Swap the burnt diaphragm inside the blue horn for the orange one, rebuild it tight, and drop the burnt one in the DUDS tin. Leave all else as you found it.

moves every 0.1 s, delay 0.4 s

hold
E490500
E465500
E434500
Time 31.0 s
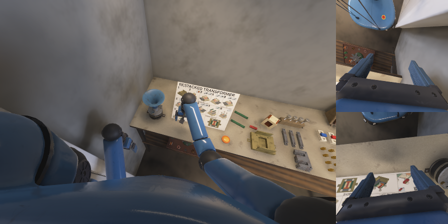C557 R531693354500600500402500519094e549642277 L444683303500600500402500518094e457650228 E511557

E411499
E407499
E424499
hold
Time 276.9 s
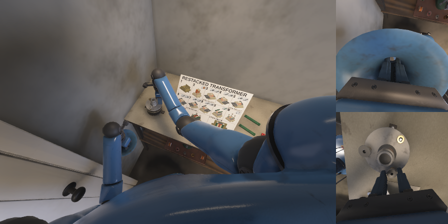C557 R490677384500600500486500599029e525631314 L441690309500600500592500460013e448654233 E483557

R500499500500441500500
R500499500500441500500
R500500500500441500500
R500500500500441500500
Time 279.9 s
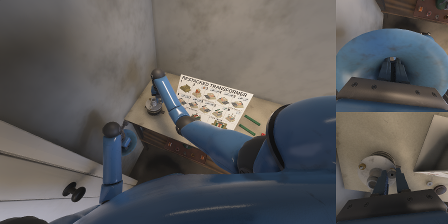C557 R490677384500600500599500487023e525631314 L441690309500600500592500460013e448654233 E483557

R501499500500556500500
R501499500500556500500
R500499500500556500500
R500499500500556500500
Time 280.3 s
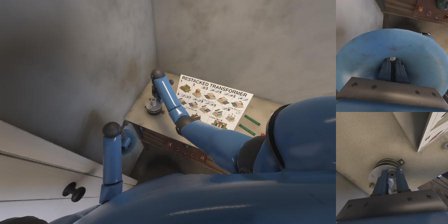C557 R490677384500600500555500417023e525631313 L441690309500600500592500460013e448654233 E483557

R500499500500556500500
R501499500500556500500
R501499500500557500500
R501499500500557500500
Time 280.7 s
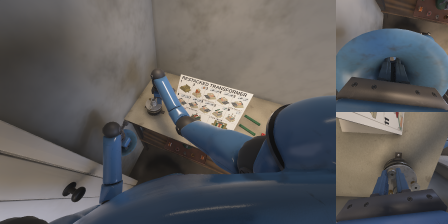C557 R490677384500600500474500403023e525631313 L441690309500600500592500460013e448654233 E483557

R500499500500557500500
R500499500500557500500
R500499500500557500500
R500500499500557501500
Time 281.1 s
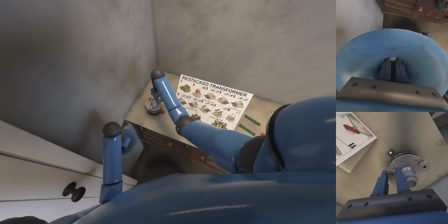C557 R490677384500600500411500455023e524631313 L441690309500600500592500460013e448654233 E483557

R500500499500557501500
R500500499500557500500
R500500500500558500500
R500500500500558500500
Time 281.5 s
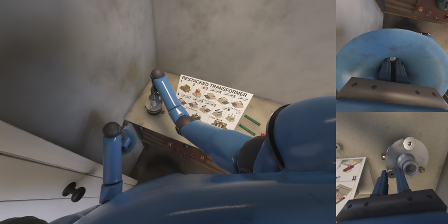C557 R489677385500600500407500537024e524631314 L441690309500600500592500460013e448654233 E483557

R501500500500558500500
R501499500500557500500
R501499500500553500500
R500499501500535500500
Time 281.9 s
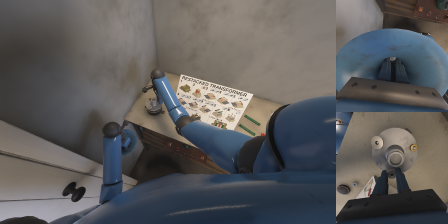C557 R489677384500600500466500594024e524631314 L441690309500600500592500460013e448654233 E483557

hold
R500500501
hold
R500500501501502500500
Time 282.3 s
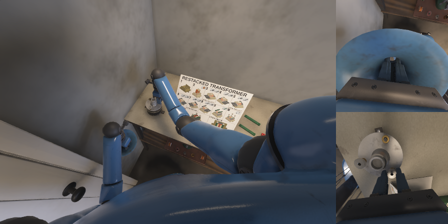C557 R490677384500600500546500589024e524631314 L441690309500600500592500460013e448654233 E483557

R500500501501514500500
R500500501500524500500
R501500500500517500500
hold
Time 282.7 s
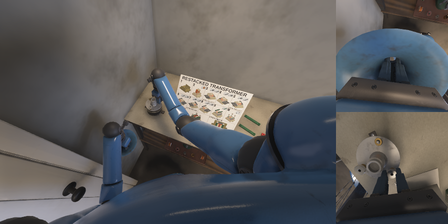C557 R490677385500600499556500583023e524631314 L441689309500600500592500460013e448654233 E483557

R501500500500503500500
R501500500500502500500
R501500500500501500510
R501500500500501500507
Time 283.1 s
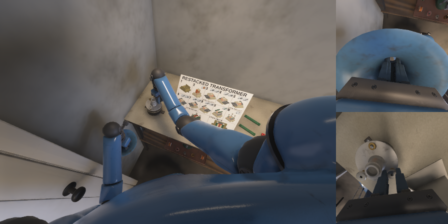C557 R489677385500600500573500568022e525631314 L441690309500600500592500460013e448654233 E483557

hold
hold
R500497500
R500483500
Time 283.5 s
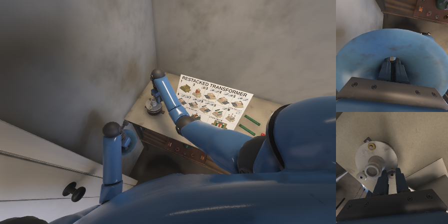C557 R490677385500600500574500567022e525631314 L441690309500600500592500460013e448654233 E483557

R500470499500498500507
R505473494500487500500
R511484489501474500500
R517497485503461500500
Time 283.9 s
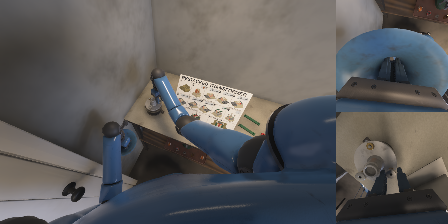C557 R490677385500600500574500567029e524631314 L441690309500600500592500460013e448654233 E483557

R521507482506452501500
R522512480505449500500
R522514479502448498500
R522516479501448496500
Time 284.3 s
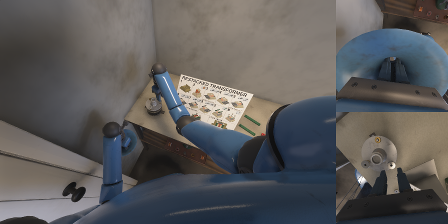C557 R492667382500600501560500580029e526632313 L441690309500600500592500460013e448654233 E483557

R522518479501448496500
R522518479500448497500
R523518478499447497500
R523519478497447496500
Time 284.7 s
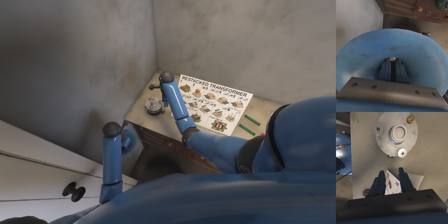C557 R502672373497600506479494598036e534643299 L441689309500600500592500460013e448654233 E483557

R522519478496448496500
R522518479497449498500
R521517481499451499500
R517515483500458500500
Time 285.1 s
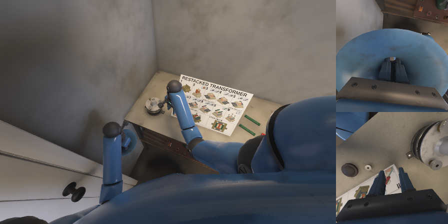C557 R511679365498600504421496562036e539647291 L441690309500600500592500460013e448654233 E483557

R514512486500466500500
R511508490500475500500
R507505493500483500500
R503503497500491500500
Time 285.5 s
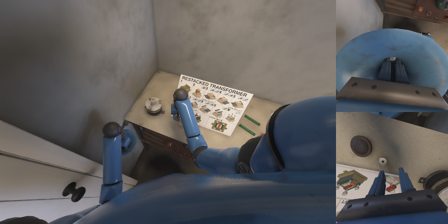C557 R521687355500600500401500490036e544651282 L441690309500600500592500460013e448654233 E483557

R501501499
hold
hold
R500508500
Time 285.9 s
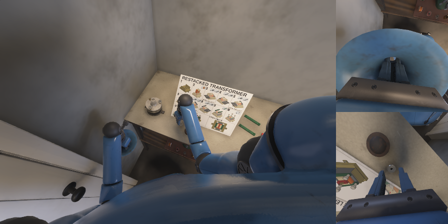C557 R525691351499600500412499452036e546652276 L441689309500600500592500460013e448654233 E483557

R500515500
R500514500500500499500
R500509500
R500506500
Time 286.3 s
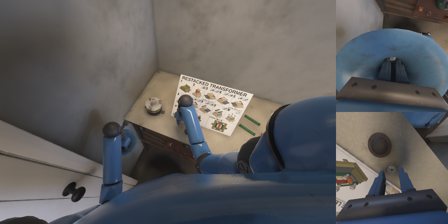C557 R526693351500600500414500450036e547652276 L441690309500600500592500460013e448654233 E483557

R500504500
hold
hold
R500499499500500500464
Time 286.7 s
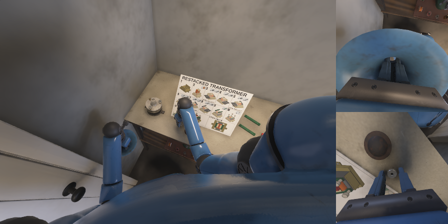C557 R526698351500600500414500450036e547652275 L441690309500600500592500460013e448654233 E483557

R500500499
hold
R500500500
hold
hold
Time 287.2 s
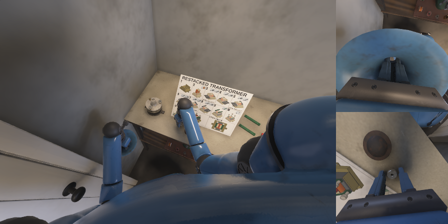C557 R526698351500600500414500450036e547652275 L441690309500600500592500460013e448654233 E483557

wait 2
R497489502500497500500
R493477506500490501500
R481470515500474501500
R469468523500457500500
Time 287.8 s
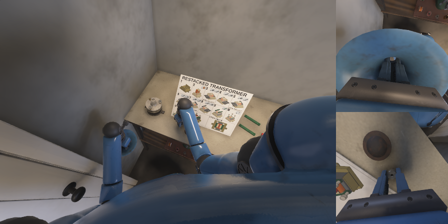C557 R526698351500600500414500450023e547652275 L441690309500600500592500460013e448654233 E483557

R462467529502449500500
R461467530505447500500
R461468530506447500500
R461468530505447500500
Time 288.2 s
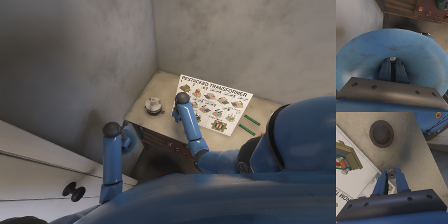C557 R520689355500600500431500427023e545651280 L441689309500600500592500460013e447654233 E483557

R462471529503446499500
R462476528501446498500
R462484528497446496500
R462490528496447496500
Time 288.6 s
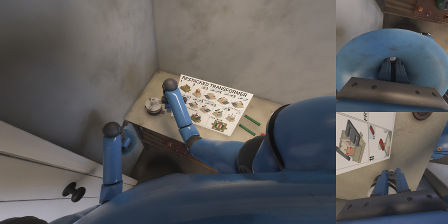C557 R501673370498600506514506401023e533643299 L441690309500600500592500460013e448654233 E483557

R463494528498448498500
R465498526500450499500
R473505520500461500500
R482511513501474501500
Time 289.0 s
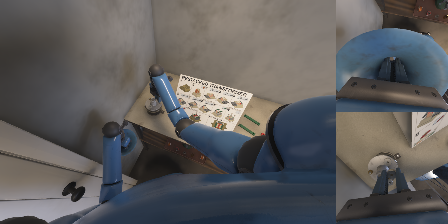C557 R486666381499600501576502435023e524633311 L441689309500600500592500460013e448654233 E483557

R492516507501487501500
R498517502
R501513500
R501509499
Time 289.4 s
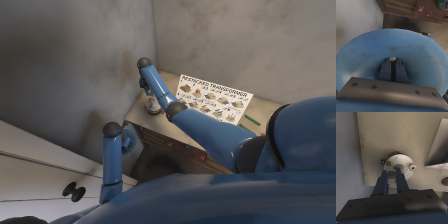C557 R472666391500600499600499495023e514617322 L441690309500600500592500460013e448654233 E483557

R500505500
R500502500
hold
hold
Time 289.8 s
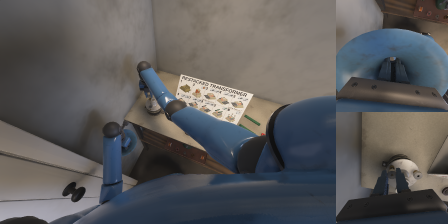C557 R471672392500600500600500502023e512615323 L441690309500600500592500460013e448654233 E483557

R501502500
R501506500
R500507500
R500506500
R500503499
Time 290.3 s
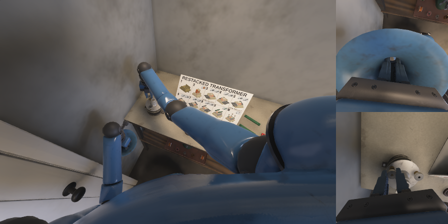C557 R471674392500600500600500502023e512615324 L441690309500600500592500460013e448654233 E483557

hold
hold
R500501500500523500500
R500501500500547500500
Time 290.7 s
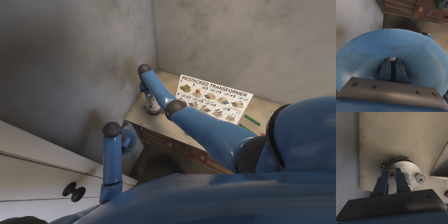C557 R471676392500600500600500501023e512615324 L441690309500600500592500460013e448654233 E483557

R500501499500556500500
R500501499500556500500
R500501499499556500500
R500501499499556500500
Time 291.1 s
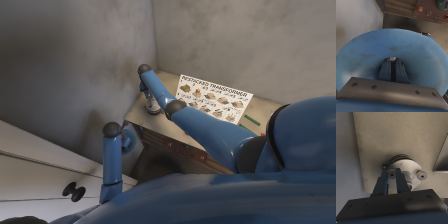C557 R471677392500600500598500478023e512615324 L441690309500600500592500460013e448654233 E483557

R500501499500557500500
R500501499500557500500
R500501500500556500500
R500501500500556500500
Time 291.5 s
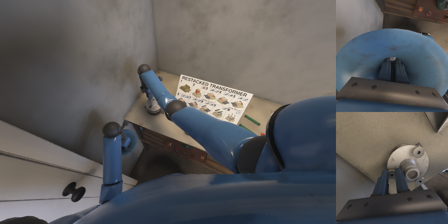C557 R471677392500600500548500412022e512615324 L441690309500600500592500460013e448654233 E483557

R500501500500557501500
R500501500500557501500
R500501500500556500500
R500501500500556500500
